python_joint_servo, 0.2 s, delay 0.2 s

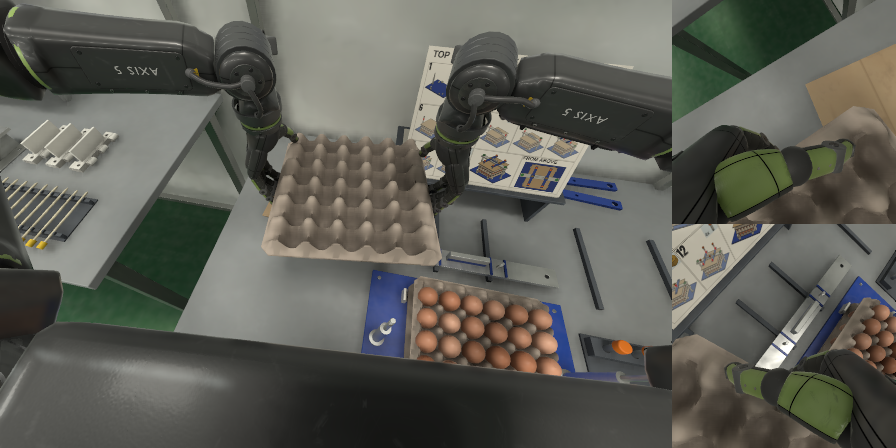R joints 92 39 -88 113 -90 95 -12, 424 -104 1022, 7 55 -83, -3 -83 -56, 23, tips 80 53 99, 20 90 125, 4 91 125, -12 90 122, -34 93 108. L joints 108 41 -108 114 -82 80 -15, 424 117 1021, 6 -59 -81, 3 -81 59, 29, tips 87 -45 97, 19 -87 125, 4 -91 125, -13 -90 122, -40 -90 108. Torso joints 459. Base. Camera 91 7 1412, 50 5 -86, 10 -99 0
right.servo_j([1.610, 0.676, -1.532, 1.980, -1.566, 1.661, -0.203])
right.gripper.move(0.023)
right.move_thumb(0.080, 0.053, 0.099)
right.move_index(0.020, 0.090, 0.125)
right.move_middle(0.004, 0.091, 0.125)
right.move_ring(-0.012, 0.090, 0.122)
right.move_little(-0.034, 0.093, 0.108)
left.servo_j([1.889, 0.712, -1.878, 1.997, -1.428, 1.391, -0.269])
left.gripper.move(0.029)
left.move_thumb(0.087, -0.045, 0.097)
left.move_index(0.019, -0.087, 0.125)
left.move_middle(0.004, -0.091, 0.125)
left.move_ring(-0.013, -0.090, 0.122)
left.move_little(-0.040, -0.090, 0.108)
torso.move(0.459)
base.move(0.000, 0.000, 0.000)

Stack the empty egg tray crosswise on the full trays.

right.servo_j([1.610, 0.676, -1.532, 1.979, -1.566, 1.661, -0.199])
right.move_thumb(0.081, 0.053, 0.099)
right.move_index(0.021, 0.091, 0.125)
right.move_middle(0.004, 0.090, 0.126)
right.move_ring(-0.012, 0.089, 0.122)
right.move_little(-0.031, 0.091, 0.108)
left.servo_j([1.889, 0.711, -1.878, 1.996, -1.427, 1.390, -0.267])
left.gripper.move(0.022)
left.move_thumb(0.084, -0.055, 0.096)
left.move_index(0.021, -0.093, 0.126)
left.move_little(-0.044, -0.088, 0.108)
base.move(-0.012, -0.013, -0.005)
